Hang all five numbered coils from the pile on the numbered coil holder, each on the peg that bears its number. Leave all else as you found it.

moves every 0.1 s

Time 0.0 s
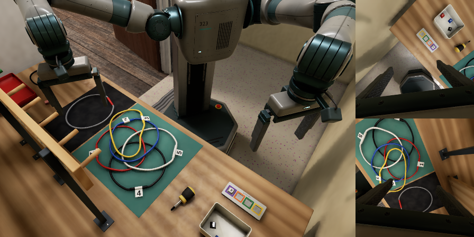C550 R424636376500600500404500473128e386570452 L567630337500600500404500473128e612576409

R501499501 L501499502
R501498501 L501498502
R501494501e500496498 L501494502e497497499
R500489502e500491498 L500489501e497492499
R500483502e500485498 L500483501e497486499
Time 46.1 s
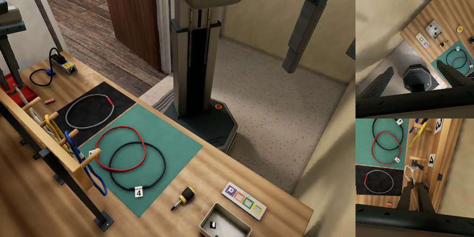C550 R400592354489599487436483425018e379548440 L567565336500600500404500473128e612510409

hold
hold
hold
hold
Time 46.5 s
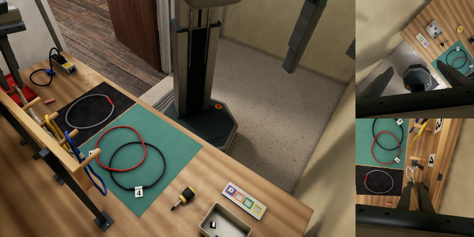C550 R400592354489599487436483425018e379548440 L567565336500600500404500473128e612511409

R505489506
R511480513
R524483526500501499500
R535495537501501499500
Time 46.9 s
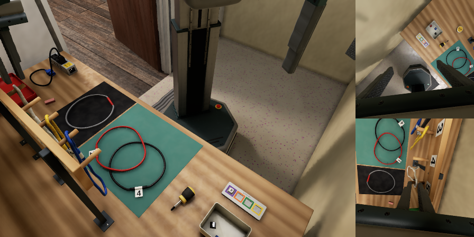C550 R402589356489599487436483425018e378548441 L567565336500600500404500473128e612510409

R541516539502502498500
R543534534503502498500
R541548527503502497500
R540555522503501497500
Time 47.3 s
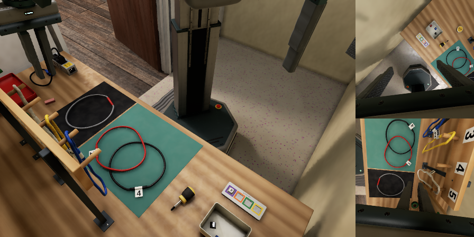C550 R417597368490599489434485426018e377547445 L567565337500600500404500473128e612511409

R539558519503501497500
R539558519503501497500
R539558519503501497500
R539558519502502497500
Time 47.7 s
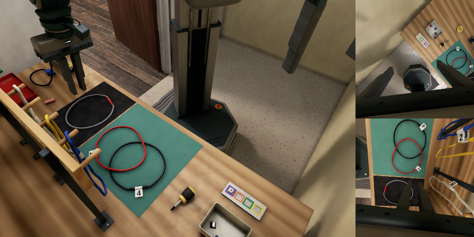C550 R429617374493599493433490427018e378549443 L567565336500600500404500473128e612511409

R539558518502502497500
R539558518502502497500
R538558517502501497500
R538558518502501497500e512519471
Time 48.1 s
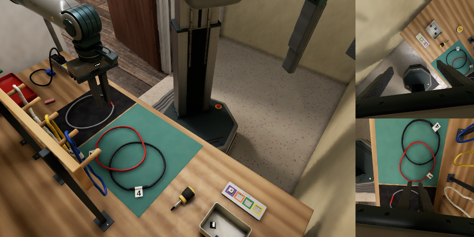C550 R442636379495600496431494428018e380554435 L567565336500600500404500473128e612511409

R537558517502501497500e516522469
R536558517502501498500e517524468
R532560515502501498500e518525469
R526561513502502498500e517528474
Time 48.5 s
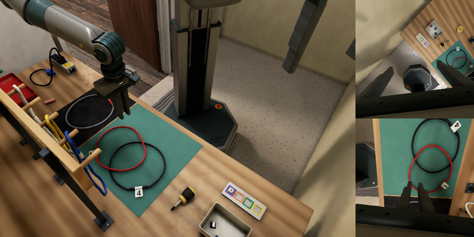C550 R454657384498600499430497429018e385561425 L567565336500600500404500473128e612511409

R517553509e514525481
R510542507501501498500e510519488
R505525504
hold
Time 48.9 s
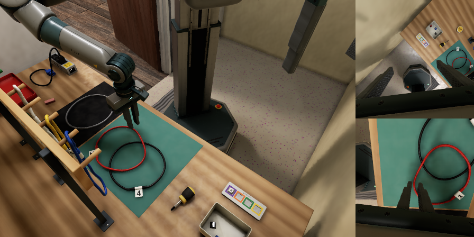C550 R458672386499600500429500430018e389568420 L567565336500600500404500473128e612510409

hold
hold
R500499501
hold
R500504501500500500508
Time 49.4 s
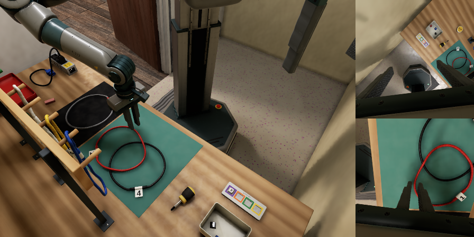C550 R458673387500600500429500430018e389568420 L567565336500600500404500473128e612510409

R500513500
R500521500
R500524500
R501519500
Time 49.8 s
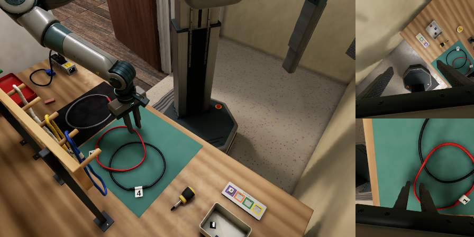C550 R458679386500600501429500430026e391571419 L567565336500600500404500473128e612511409

R501511501
hold
hold
hold
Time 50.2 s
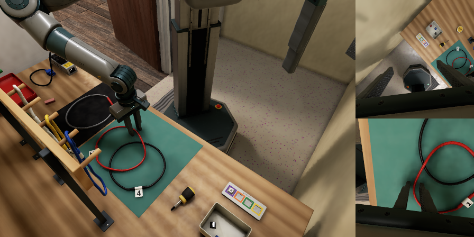C550 R458682386500600500429500430026e391572418 L567565337500600500404500473128e612510409

hold
R501499501500500500474
hold
hold
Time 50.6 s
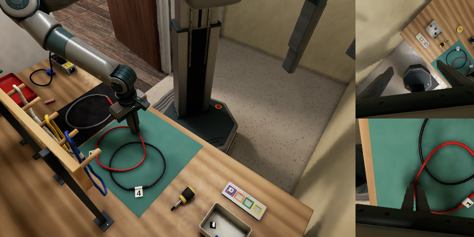C550 R458682386500600500429500430006e391572418 L567565336500600500404500473128e612510409

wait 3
R501487500
R501473499
R501455494
R502444489499500501500
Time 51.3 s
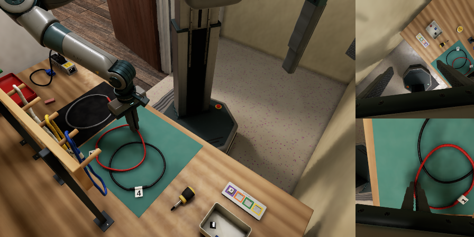C550 R458675385500600500429500430006e390570419 L567565336500600500404500473128e612510409

R503439481499499501500
R504439475498499502500
R505440470498498502500
R506440467498498502500e507486486
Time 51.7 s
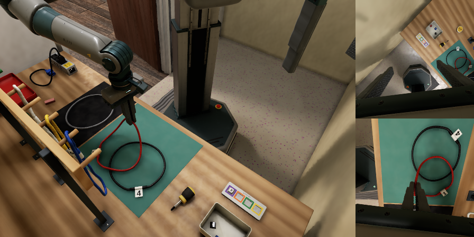C550 R459655378498600498430498429006e389564419 L567565337500600500404500473128e612511409

R506441465498498502500e509486483
R505441465498499502500e512487481
R505442465498499503500e512487480
R505441465498499503500
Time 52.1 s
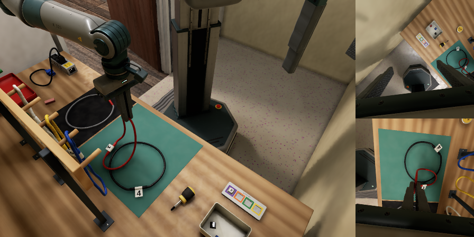C550 R460636366496600496431495428006e392559414 L567565336500600500404500473128e612510409

R506441465497499503500
R505441464497498502500
R506443463497498502500
R506445461498498502500
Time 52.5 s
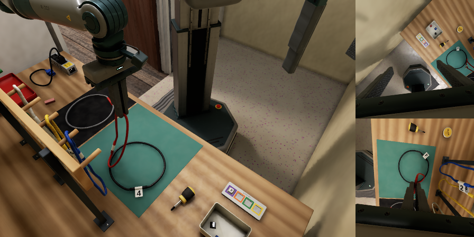C550 R462617353494600493433491427006e397555407 L567565336500600500404500473128e612510409

R507447457497499503500
R508450454497499503500
R508453451497499503500e532483469
R508457449497498503500e534483469
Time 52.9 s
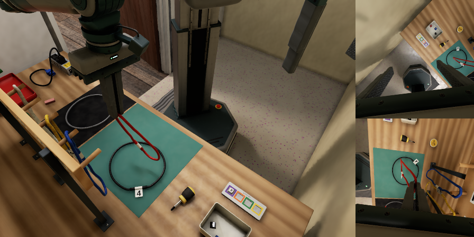C550 R464603340492599491434488426006e406550397 L567565336500600500404500473128e612510409

R508461447497498503500e537482469
R508466447497498502500e537483471
R507473454497499502500
R505480464497499502500
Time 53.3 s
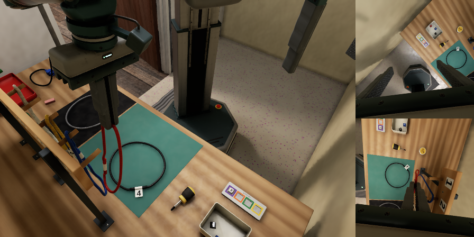C550 R466589320490599489436485425006e417544388 L567565336500600500404500473128e612510409

R503489479
hold
R501497498
hold
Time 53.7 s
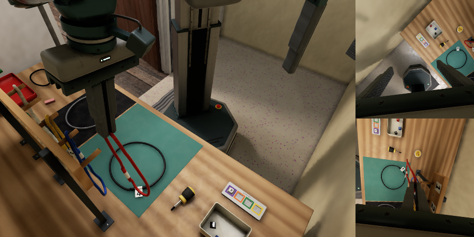C550 R467587314489599487436483425006e421543386 L567565336500600500404500473128e612510409

hold
hold
hold
hold
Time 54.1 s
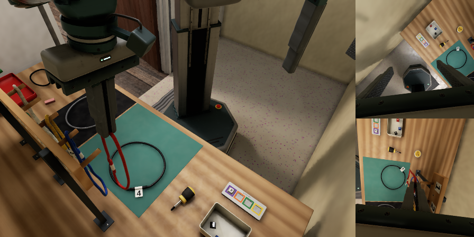C550 R467587314489599487436483425006e421543385 L567565336500600500404500473128e612510409

hold
hold
hold
hold
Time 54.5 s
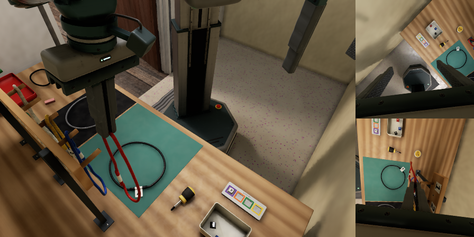C550 R467587314489599487436483425006e421543385 L567565336500600500404500473128e612510409

hold
hold
hold
hold
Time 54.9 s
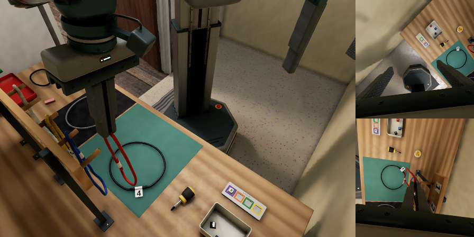C550 R467587314489599487436483425006e421543385 L567565336500600500404500473128e612510409

hold
hold
hold
hold
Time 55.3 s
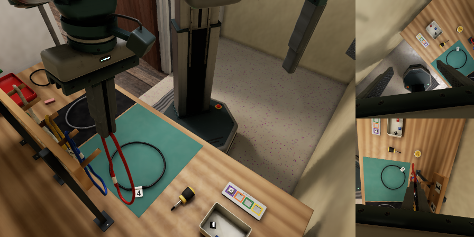C550 R467587314489599487436483425006e421543385 L567565336500600500404500473128e612510409

hold
hold
hold
hold
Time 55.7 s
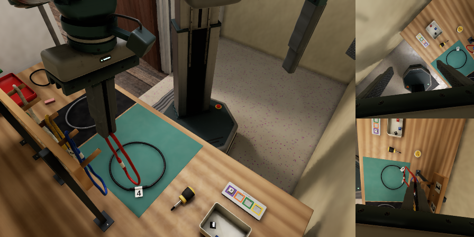C550 R467587314489599487436483425006e421543385 L567565336500600500404500473128e612510409

hold
hold
hold
hold
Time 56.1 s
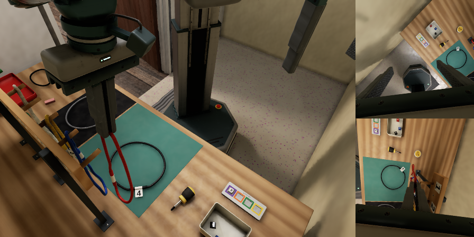C550 R467587314489599487436483425006e421543385 L567565336500600500404500473128e612510409

hold
hold
hold
hold
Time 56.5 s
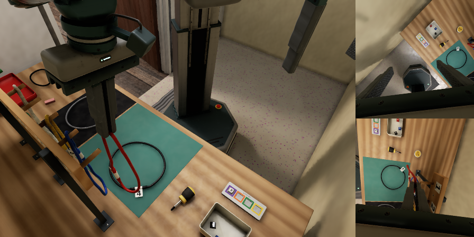C550 R467587314489599487436483425006e421543385 L567565336500600500404500473128e612510409

hold
hold
hold
hold
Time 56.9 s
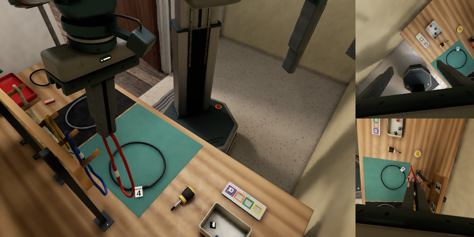C550 R467587314489599487436483425006e421543385 L567565336500600500404500473128e612510409

hold
hold
hold
hold
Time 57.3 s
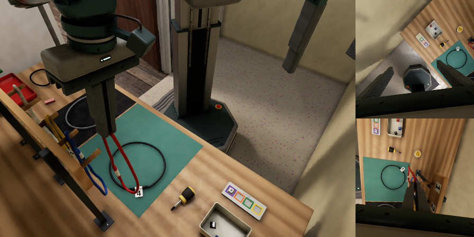C550 R467587314489599487436483425006e421543385 L567565336500600500404500473128e612510409

hold
hold
R494499493
R486500485
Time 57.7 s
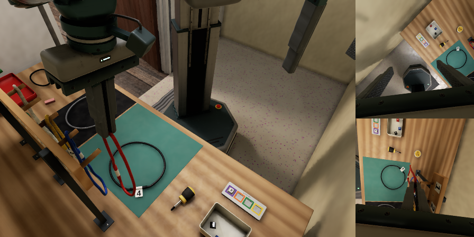C550 R466587314489599487436483425006e421543385 L567565336500600500404500473128e612510409

R480503479
R479507477
R484512482
R490514489
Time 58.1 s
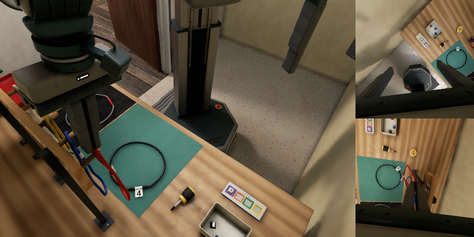C550 R460589306489599488436484425006e422543384 L567565336500600500404500473128e612510409

R495511496
hold
hold
hold
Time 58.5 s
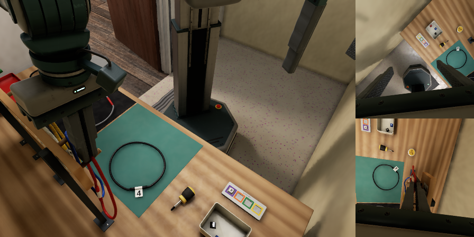C550 R458592305489598487436483425006e422545384 L567565336500600500404500473128e612510409

hold
hold
hold
hold
